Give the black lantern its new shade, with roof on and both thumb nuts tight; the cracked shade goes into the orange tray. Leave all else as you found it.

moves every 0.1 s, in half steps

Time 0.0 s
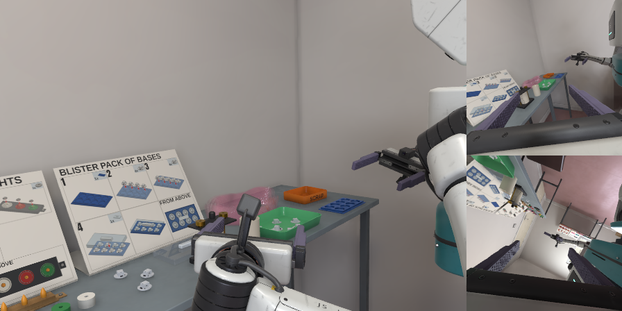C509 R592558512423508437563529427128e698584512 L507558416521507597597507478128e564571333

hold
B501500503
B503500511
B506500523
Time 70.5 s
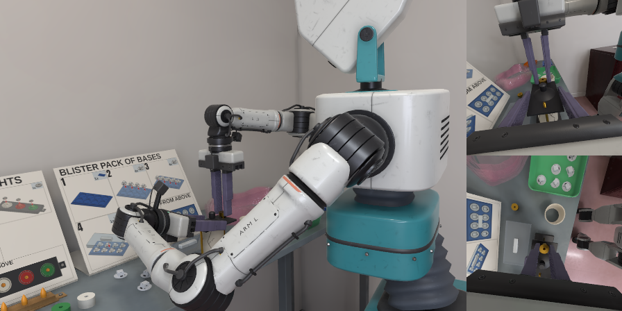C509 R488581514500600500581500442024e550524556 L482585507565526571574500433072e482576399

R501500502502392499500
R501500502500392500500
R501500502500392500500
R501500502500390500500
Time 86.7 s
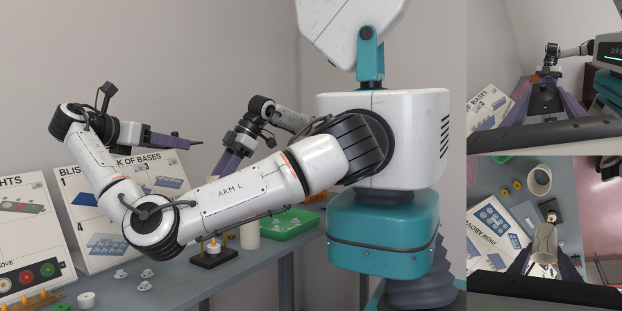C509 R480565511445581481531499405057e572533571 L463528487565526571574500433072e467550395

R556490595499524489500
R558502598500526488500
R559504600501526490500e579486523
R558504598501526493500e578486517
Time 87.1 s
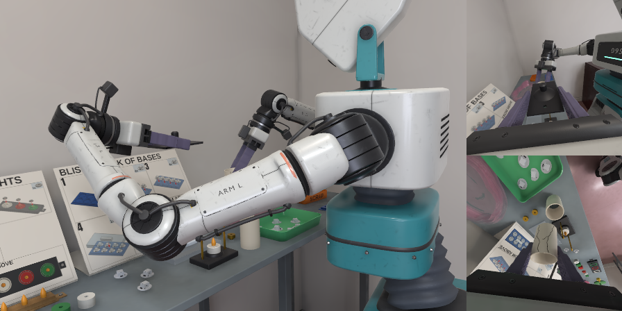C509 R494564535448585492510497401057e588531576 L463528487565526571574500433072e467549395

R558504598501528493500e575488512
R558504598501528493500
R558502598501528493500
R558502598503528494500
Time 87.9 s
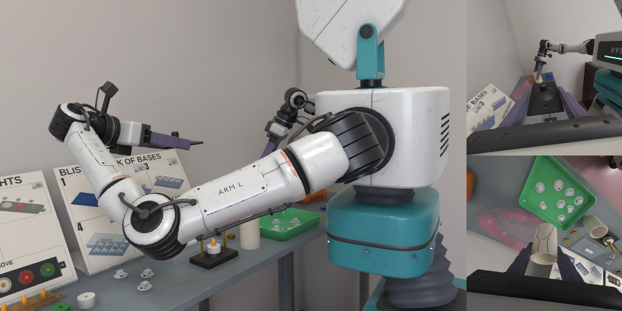C509 R519565578456589514469499405057e619527577 L463528487565526571574500433072e467549395

R558502598504528498500
R558502598504530500500
R558500598504528500500
R558500598503528501500
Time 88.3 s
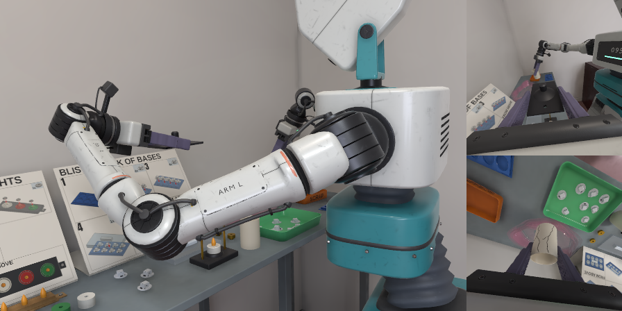C509 R530565597460588524452501412057e630525574 L463528487565526571574500433072e467549395

R558500598504528503500
R558500598506528503500
R558500598506528503500
R558500598506526503500
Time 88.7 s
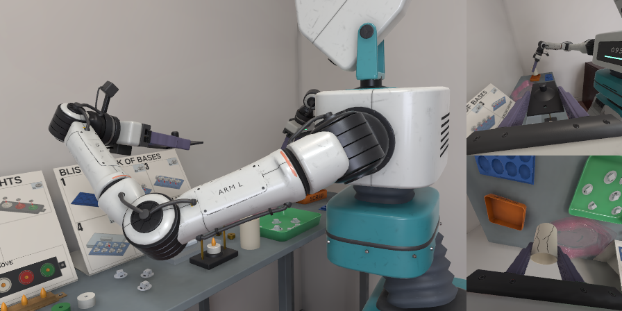C509 R544565621464586535433502426057e637523572 L463528487565526571574500433072e467549395

R558500598505526504500
R560500597506528506500
R557500596508528507500
R556508595508526507500
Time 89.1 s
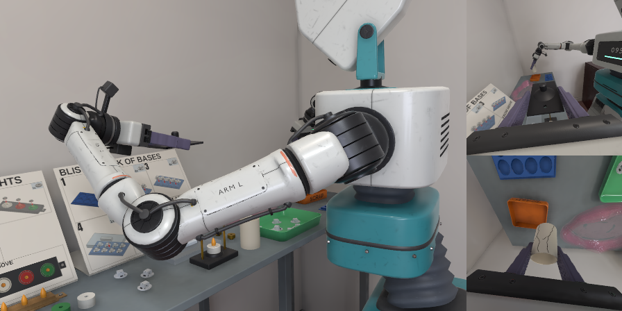C509 R557566642469583546419502441057e640522570 L463528487565526571574500433072e467549395

R555524593507524508500
R548546579506520506500
R534572554506516503500
R517576532504510503500
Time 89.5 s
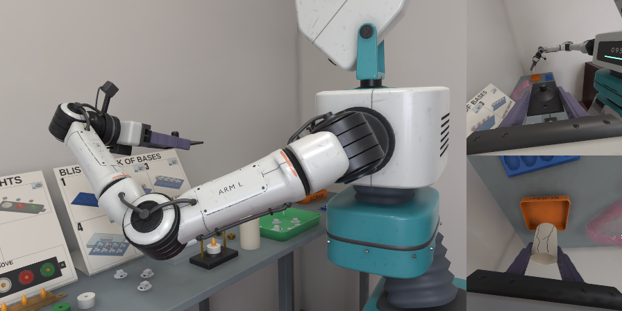C509 R566578657472581552412500453057e640523570 L463528487565526571574500433072e467549395

R507560512
R501538502
R499518498
R499508498
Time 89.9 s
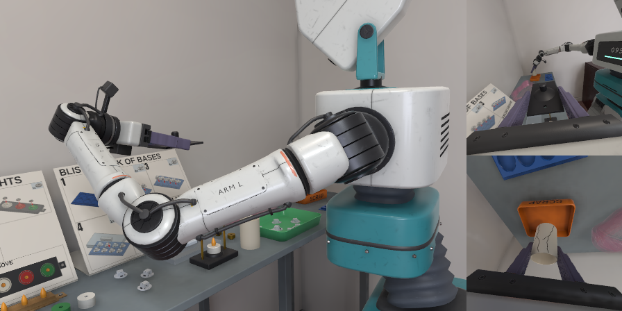C509 R566584658472580553411500454057e639525571 L463528487565526571574500433072e467549395

hold
hold
hold
R501518497
R503538496
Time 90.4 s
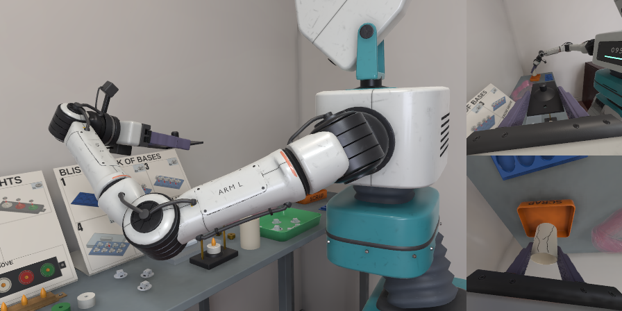C509 R566586658472580553411500454057e639525571 L463528487565526571574500433072e467549395

R504552498
R504552498
R503542496
R501528497
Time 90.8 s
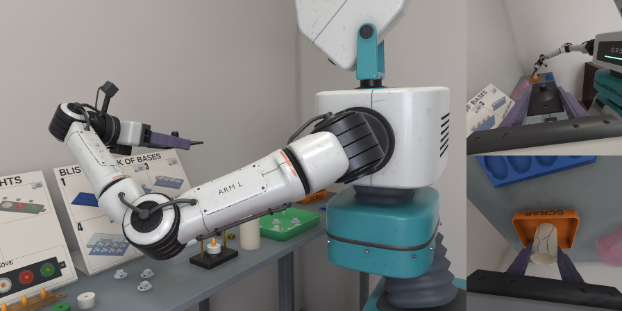C509 R567597658472580553411500453057e639526571 L463528487565526571574500433072e467549395

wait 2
R500500500
hold
R500502500500500500525
hold
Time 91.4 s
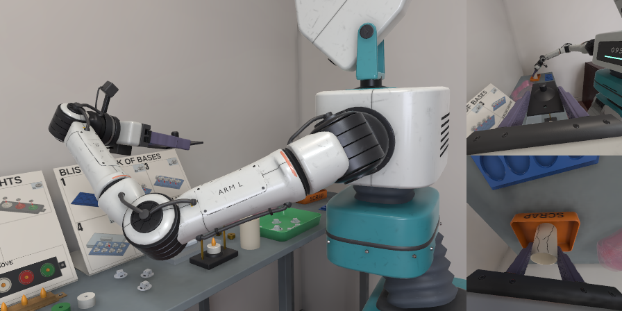C509 R567598657472580553411500454057e638527571 L463528487565526571574500433072e467549395

hold
hold
hold
hold
R502496499
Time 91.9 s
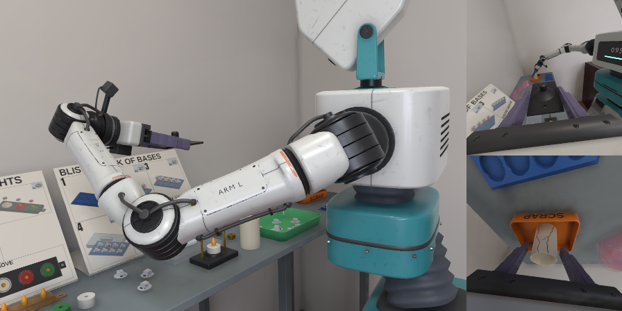C509 R567598657472580553411500453082e638527571 L463528487565526571574500433072e467549395

R507478487
R512456473
R520436457
R520428441499496498500
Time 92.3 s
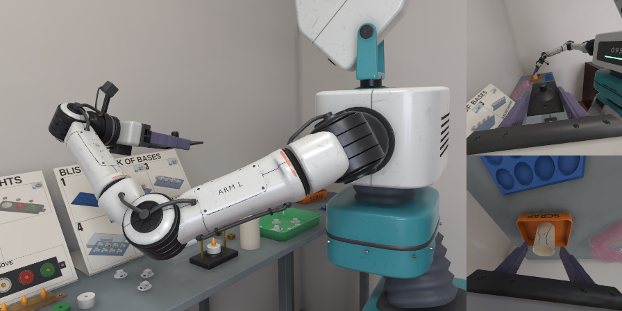C509 R570588650472580553412500453082e644521568 L463528487565526571574500433072e467549395

R500444420496484493500
R473468405492472489500
R454488400490464485500
R446500397490460485503
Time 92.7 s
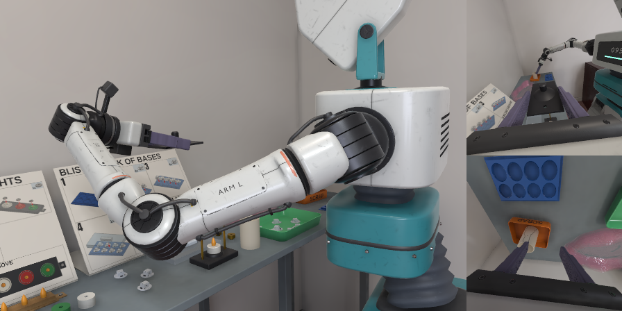C509 R564581630469585543424505436082e650516564 L463528487565526571574500433072e467549395

R444504396491458487500
R444502396492458489500
R444502396491458491500
R442502397491458491500
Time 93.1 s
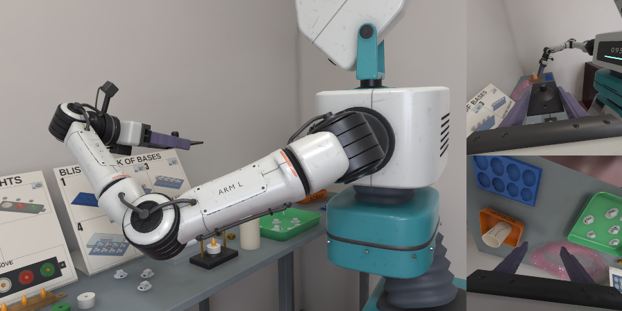C509 R552582608465590528448506415085e648518565 L463528487565526571574500433072e467549395

R442502397492456493500
R444502396491456496500
R444500398493458499500
R444500398494458501503
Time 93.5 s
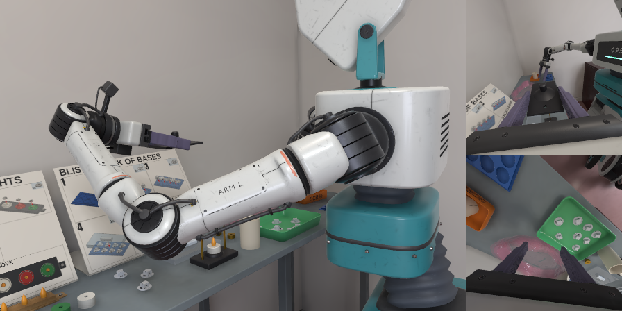C509 R540582585461592511478503403085e642522569 L463528487565526571574500433072e467549395

R444500398494456501500
R444500398495456503500e452524521
R444500398496456505500
R444498398495458507500
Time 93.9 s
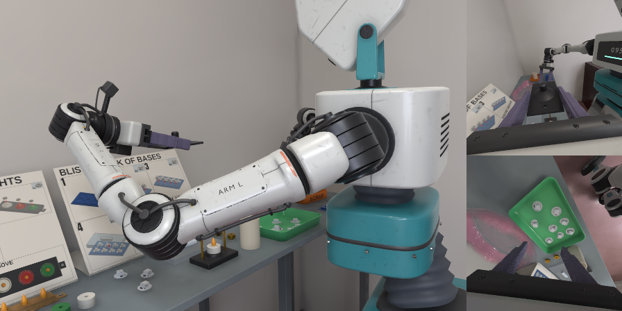C509 R528582563458591495511500401088e632528573 L463528487565526571574500433072e467549395

R446498397493458508500
R447498399496458509500
R446498402497460511500
R450498409498464513500
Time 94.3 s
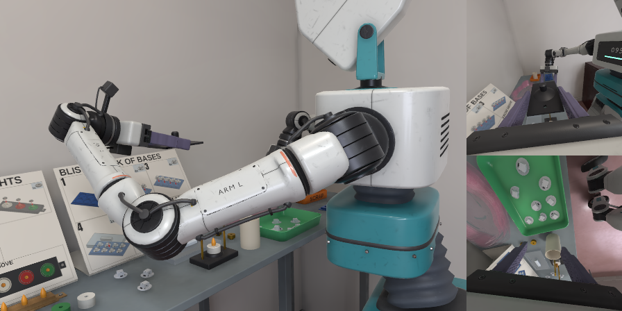C509 R517581541456587479541499409088e619535576 L463528487565526571574500433072e467549395

R463498432497472511503
R477500453498482508500
R487500475498490505500
R494500489
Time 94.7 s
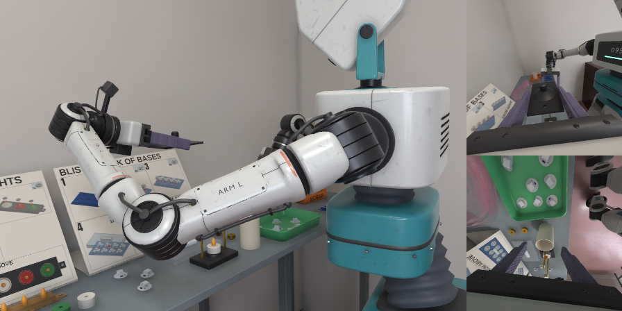C509 R512581532455585473551500414089e612539577 L463528487565526571574500433072e467549395

hold
hold
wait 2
R493514495500498500496
R483532489500498500492
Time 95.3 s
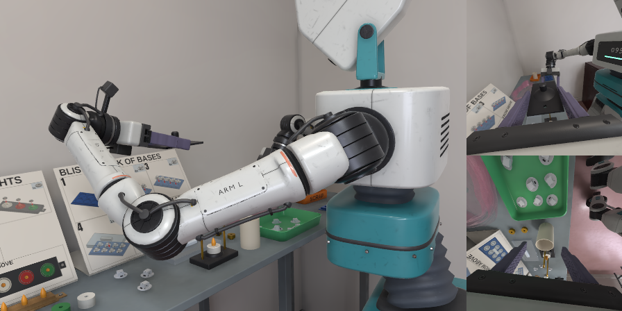C509 R512582532455585473552500415091e611539576 L463528487565526571574500433072e467549395

R474550482e473520496
R470558478500500500491
R472552481
R478542485
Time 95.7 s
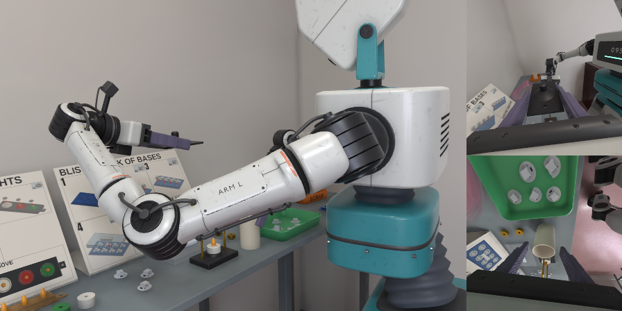C509 R506592528455585472553500415082e605545575 L463528487565526571574500433072e467549395

R484532488
R487522493
R492512498
R497506499
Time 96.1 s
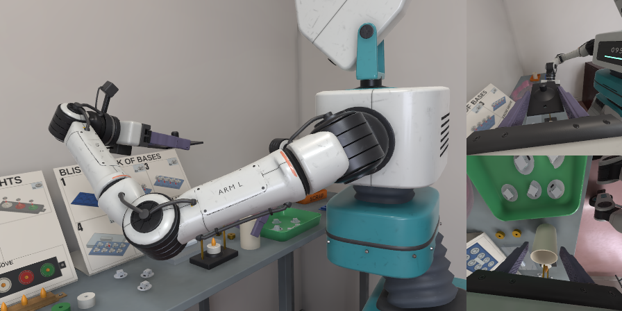C509 R503599526455585472552500415082e602548574 L463528487565526571574500433072e467549395

hold
hold
hold
R500500500500500500464
hold
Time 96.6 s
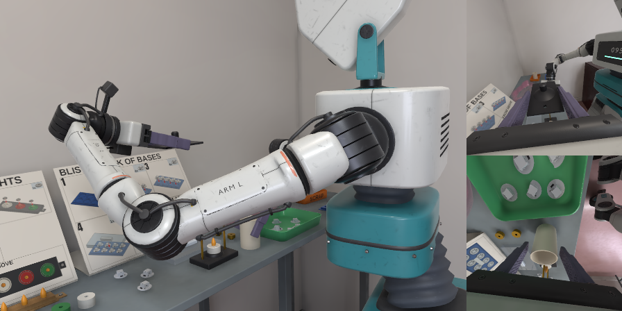C509 R503599526455585472552500415082e602548574 L463528487565526571574500433072e467549395

hold
hold
hold
hold
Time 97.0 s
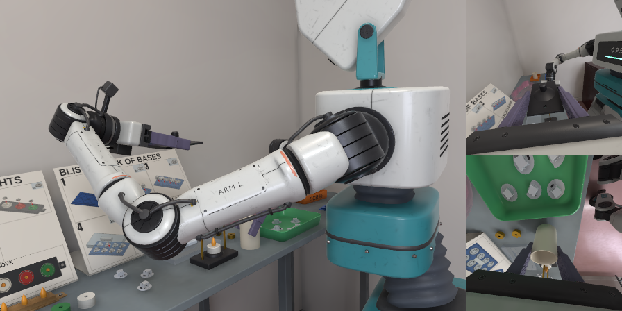C509 R503599526455585472552500415057e602548574 L463528487565526571574500433072e467549395

R500488500
R500468500
R500442500
R500418500
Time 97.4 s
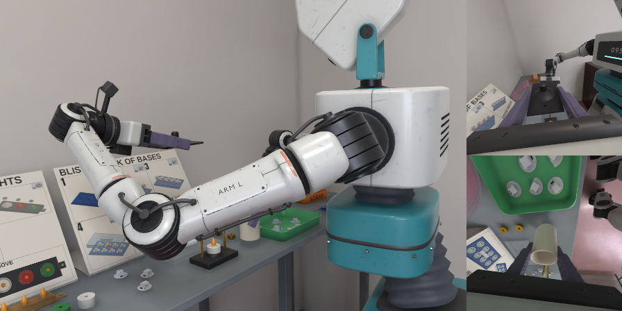C509 R503590526455585473552500415056e601546575 L463528487565526571574500433072e467549395

R500404500
R499396498
R487402489500502500500
R466418471500506500500
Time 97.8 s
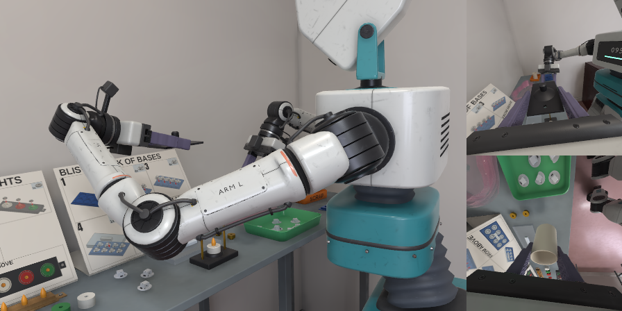C509 R501569524454585473551500414056e595538576 L464528487565526571574500433072e467549395

R443446454499510498500e412476489
R427478442500514500500
R420500437501516502500
R422508436499516503500
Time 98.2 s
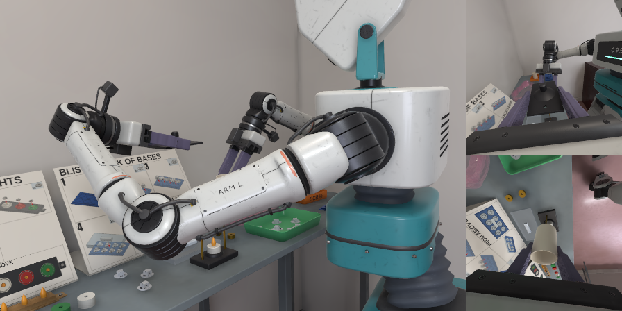C509 R487564513453585477544500410056e574535571 L463528487565526571574500433072e467549395

R435514447499512503500
R457520467499508503500
R477518483
R491510491
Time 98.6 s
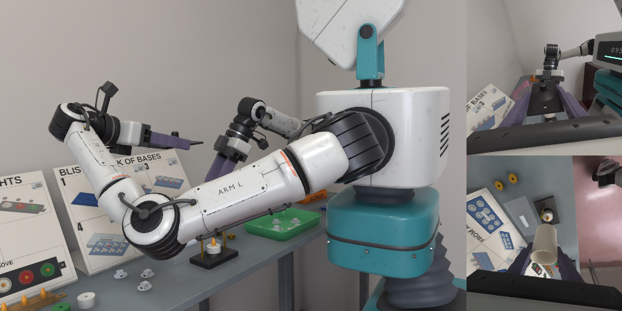C509 R477568505451585480538500407056e563536565 L463528487565526571574500433072e467549395

R496504497500502500500
hold
hold
hold
R500520500
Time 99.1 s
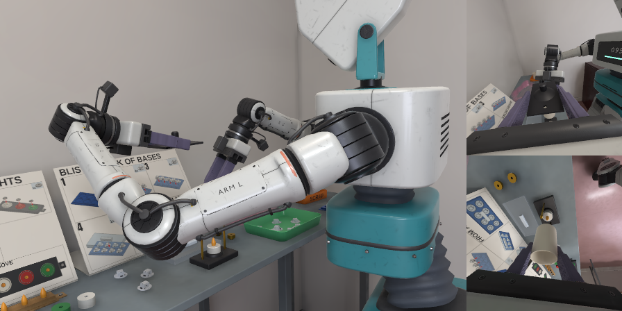C509 R477568504451585480537500407056e563536565 L463528487565526571574500433072e467549395

R500542500
R501566502
R501578502
R502574499
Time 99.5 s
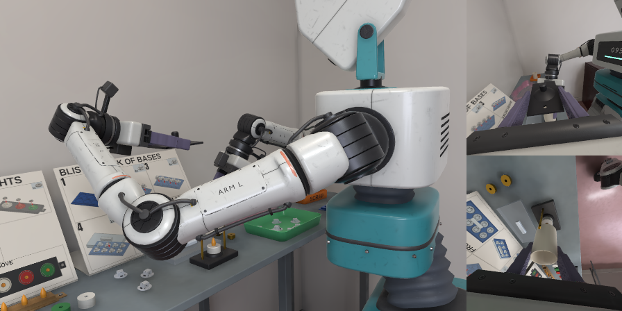C509 R477579504451585480537500407056e566543565 L463528487565526571574500433072e467549395

R500560500
R500548500500498500500
R500540500
R500530500
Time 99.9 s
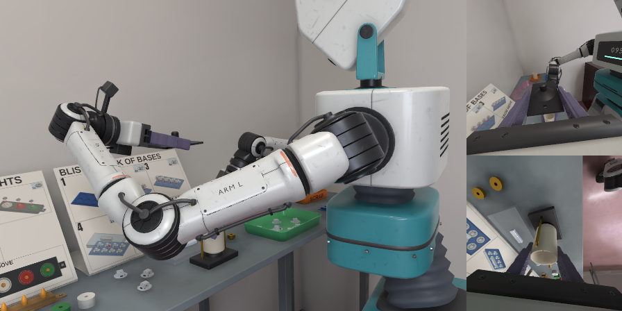C509 R477592504451585480538500407056e568548564 L463528487565526571574500433072e467549395

R502522499
hold
hold
hold
R500504500500500500525
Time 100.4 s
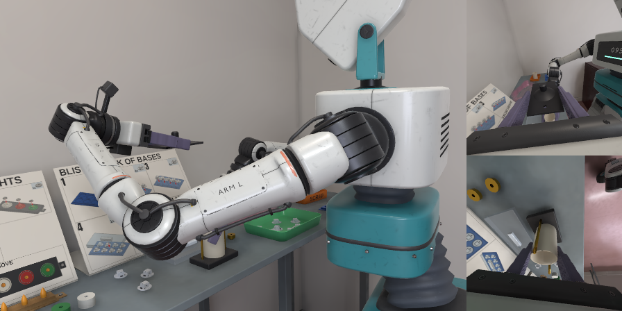C509 R477595504451585480538500407056e568550564 L463528487565526571574500433072e467549395

hold
hold
hold
R500498500
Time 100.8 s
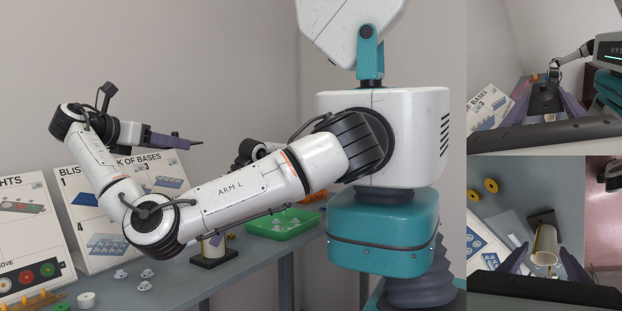C509 R477596504451585480538500407081e568550564 L463528487565526571574500433072e467549395

hold
R506486503
R520466507
R534442516502498499500
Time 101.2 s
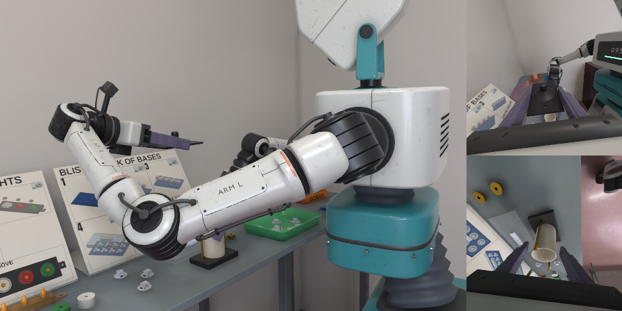C509 R479592505451585480538500407081e570548565 L463528487565526571574500433072e467549395

R546424525506490499500
R543428538519472497491 L506512506
R530454550535446493500 L513532516
R517476557543428490484 L523558526
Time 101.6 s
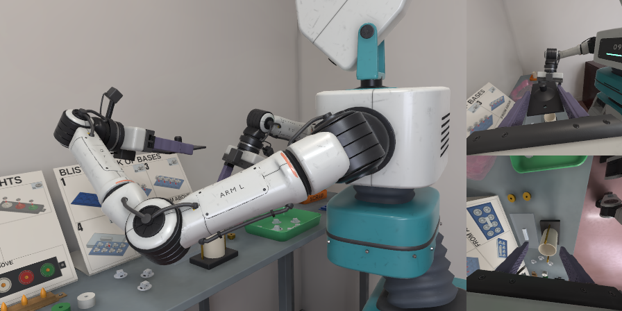C509 R487579513456588483557512419081e573538570 L465531488565526571574500433072e468551395

R511488558542422489500 L531578536
R509490559539422488488 L538588541
R508492557535420485500 L539594542
R510492556533418485493 L538594541
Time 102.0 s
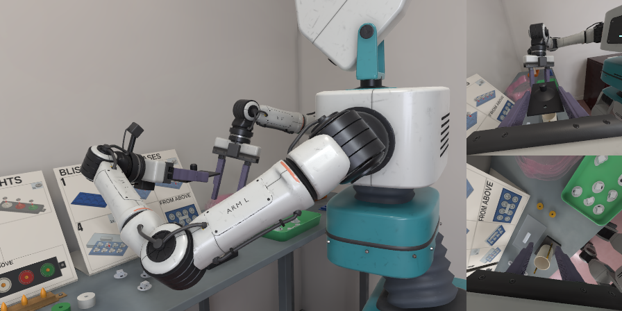C509 R489576527476596489595522478050e570530570 L473553498565526571574500433072e473561395

R510490556528416485500 L538594541
R510492556525416484492 L537592539
R508498557522414481500 L534590536
R507516551517414481496 L523578526
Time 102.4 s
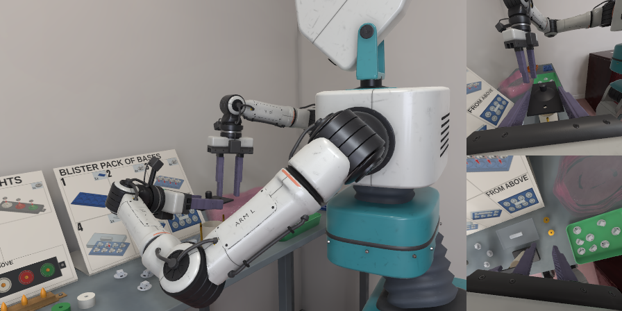C509 R491575538491599496593510534042e566525568 L480570505565526571574500433072e479571398

R508542544512418484500 L512558514
R506568531509428491500 L505536504
R503590514504444495500 L500516500
R499588503502462499500 L500506500
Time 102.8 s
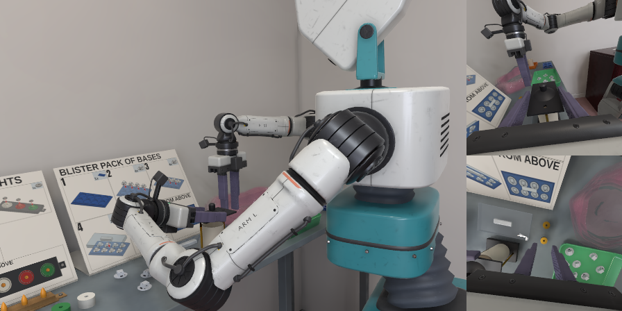C509 R492588545500600500563500578038e564529567 L482579507565526571574500433072e481574399

R499566498501476502500 L500502500
R500538500501486502500
R500518500
R500508500500498500500
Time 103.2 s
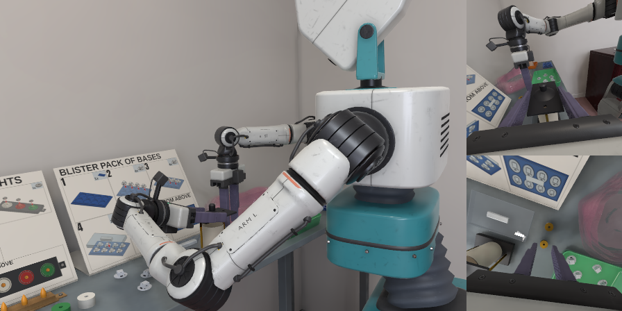C509 R492599545500600500553500585038e564533566 L482579507565526571574500433072e481574399

hold
hold
hold
R499514498500504500500 L497508499
R499530498500508500500 L497516499500498500500
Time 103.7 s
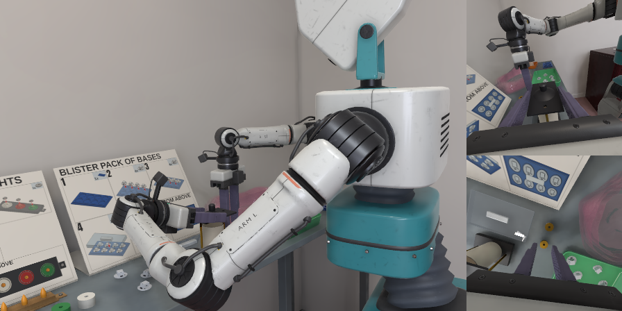C509 R492599545500600500553500585038e564534566 L482579507565526571574500433072e481574399

R501536497500508500500 L500518500
R502532499 L500514500
R500526500 L500508500
R500520500
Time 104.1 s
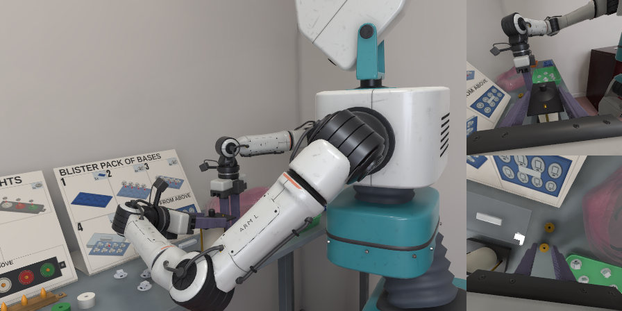C509 R492607544500600500556500583038e564537566 L482583507564526572575500433072e482575398

R500512500
R500504500 L500500500
hold
R500500500
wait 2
R500500500500502500472
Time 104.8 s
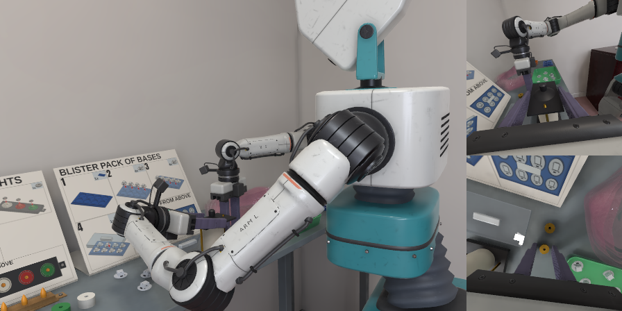C509 R492608544500600500556500583038e564538566 L482583507564526572575500433072e482575399

hold
R500500500500500500500
hold
hold
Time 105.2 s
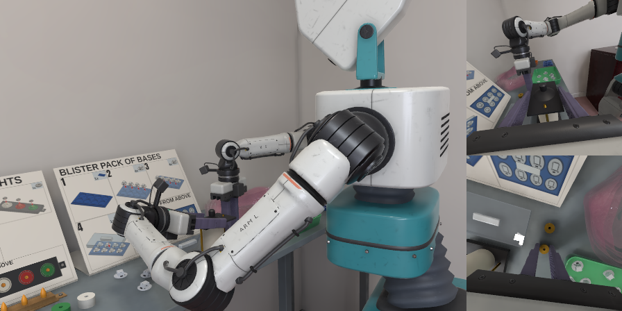C509 R492608544500600500557500582024e564538566 L482583507564526572575500433072e482575399

hold
R500488500
R500466500500498500500 L503500501500502500500
R500440500500492500500
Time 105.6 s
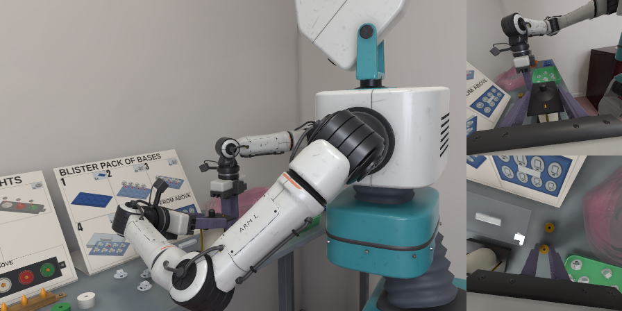C509 R492605544500600500556500583024e564536566 L482583507565526572574500433072e482575399

R500420500500484500500
R499406498500478500500 L500502500
R499400494500472500500 L500504500
R497408474499466498500 L500506500
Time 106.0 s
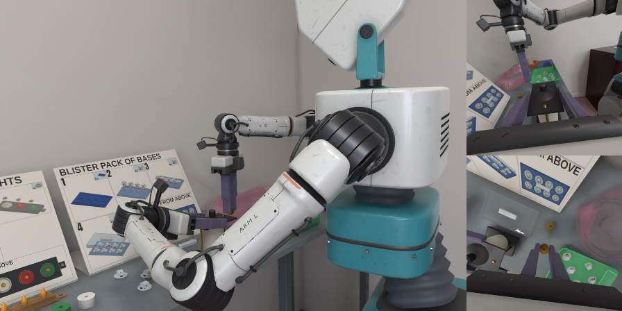C509 R492589544499600500545500589024e564527567 L482583507565526571574500433072e482575399

R493424449499458498500 L500508500
R489452426502446499500 L500506500
R487478409500436500500
R487496405500430500500
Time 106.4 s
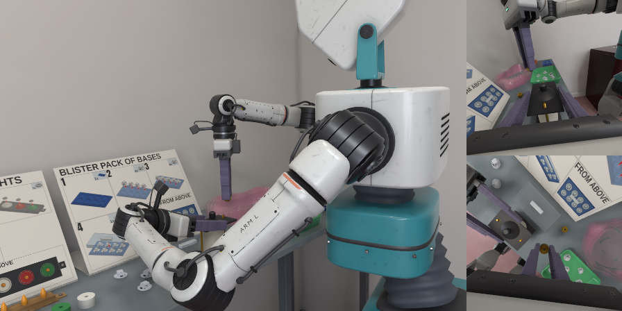C509 R491575532500600500511500599024e556522562 L482585507565526571574500433072e483575399

R486502412500426500500
R489510433500440500500
R494520464498466501500
R500522487498486501500
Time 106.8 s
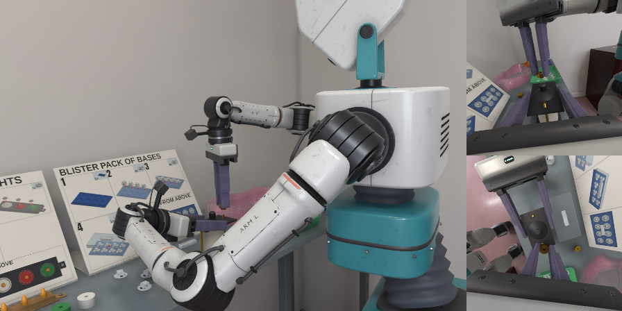C509 R488576515500600501464499593024e550522556 L482585507565526571574500433072e483575399

R500514496
R499506498500498500500
hold
R500500500
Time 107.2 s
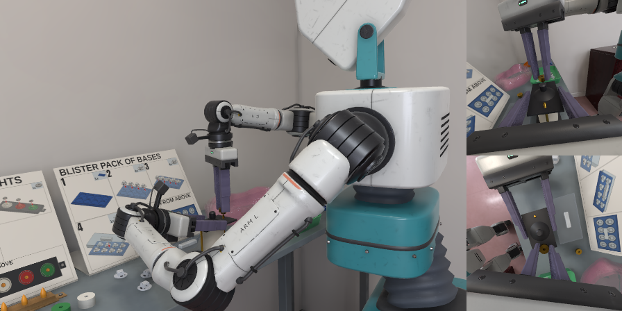C509 R488579514500600500460500592024e550523556 L482585507565526571574500433072e483575399

hold
hold
R499506498
R499510498
R500512500
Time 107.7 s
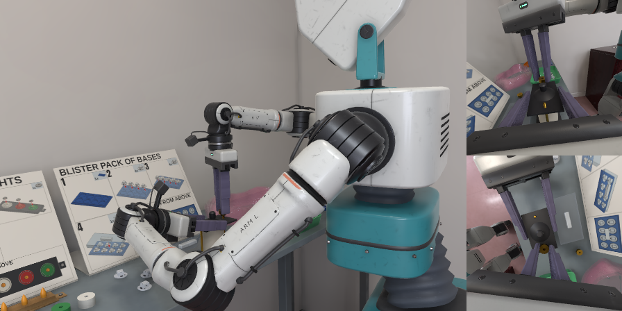C509 R488580514500600500460500592024e549524556 L482585507565526571574500433072e483575399

R500512500500508500500
R500508500500546500500
R500502500500586500500
R500502500500606500500
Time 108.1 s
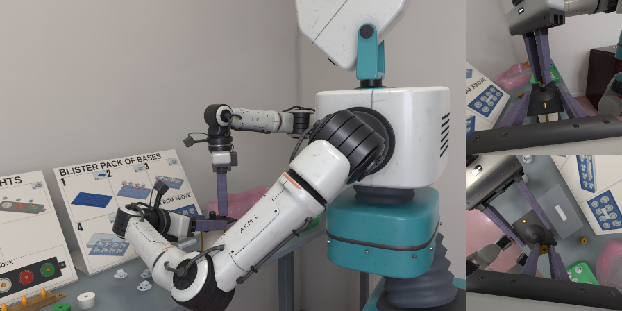C509 R488581514500600500502500600024e550525556 L482585507565526571574500433072e483575399

R500502500500610500500
R499502498500610500500
R499502498500612500500
R501502497500612500500
